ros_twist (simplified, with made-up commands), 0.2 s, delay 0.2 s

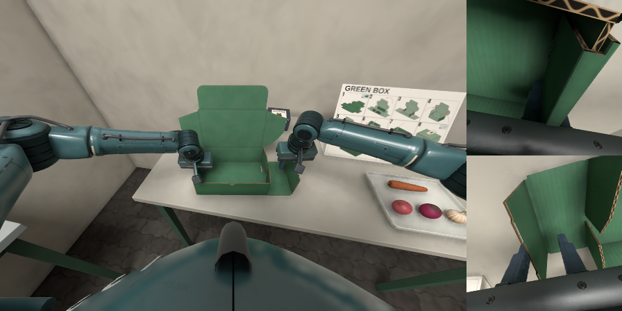R 488 -203 72, 21 -5 -98, 2 100 -5, 41. L 509 128 22, 31 0 -95, 1 100 1, 9. Base. Head 0 45. Camera 109 0 504, 71 0 -71, 0 -100 0

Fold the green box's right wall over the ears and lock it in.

right_twist: {linear: {x: 0.000, y: 0.000, z: -0.001}, angular: {x: 0.00, y: 0.02, z: 0.00}}
right_gripper: {position: 0.040}
left_twist: {linear: {x: 0.000, y: 0.000, z: 0.000}, angular: {x: 0.00, y: 0.00, z: 0.00}}
left_gripper: {position: 0.000}
cmd_vel: {linear: {x: 0.000, y: 0.000}, angular: {z: 0.00}}
head: {pan: 0.00, tilt: 0.00}
